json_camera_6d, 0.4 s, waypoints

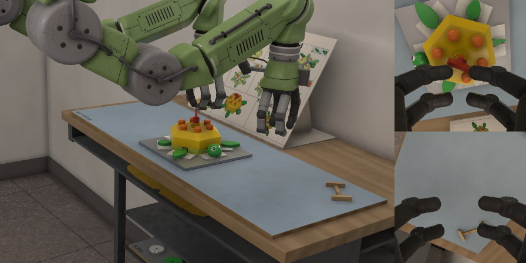R 161 1 1276, -5 95 31, 38 -27 88, 40, tips 19 -28 131, 18 28 131, -18 28 131, -18 -28 131. L 14 -53 1472, -5 95 32, -36 -31 88, 16, tips 19 16 130, 18 -16 131, -18 -16 130, -18 15 131. Base. Camera 522, 5 -95 -31
{"right": {"position": [0.161, 0.001, 1.276], "rotation": [-0.923, -0.163, 0.348, 0.381, -0.271, 0.884], "gripper": 0.040, "thumb": [0.019, -0.028, 0.131], "index": [0.018, 0.028, 0.131], "middle": [-0.018, 0.028, 0.131], "ring": [-0.018, -0.028, 0.131]}, "left": {"position": [0.014, -0.053, 1.472], "rotation": [-0.932, 0.073, -0.356, -0.360, -0.311, 0.880], "gripper": 0.016, "thumb": [0.019, 0.016, 0.130], "index": [0.018, -0.016, 0.131], "middle": [-0.018, -0.016, 0.130], "ring": [-0.018, 0.015, 0.131]}, "base": [0.000, 0.000, 0.000]}

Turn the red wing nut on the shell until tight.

{"right": {"position": [0.161, 0.001, 1.276], "rotation": [-0.923, -0.163, 0.348, 0.381, -0.271, 0.884], "gripper": 0.040, "thumb": [0.019, -0.028, 0.131], "index": [0.018, 0.028, 0.131], "middle": [-0.018, 0.027, 0.131], "ring": [-0.018, -0.028, 0.131]}, "left": {"position": [0.002, -0.042, 1.488], "rotation": [-0.256, 0.290, -0.922, -0.965, -0.125, 0.229], "gripper": 0.016, "thumb": [0.019, 0.016, 0.130], "index": [0.018, -0.016, 0.130], "middle": [-0.018, -0.016, 0.130], "ring": [-0.018, 0.015, 0.130]}, "base": [0.000, 0.000, 0.000]}
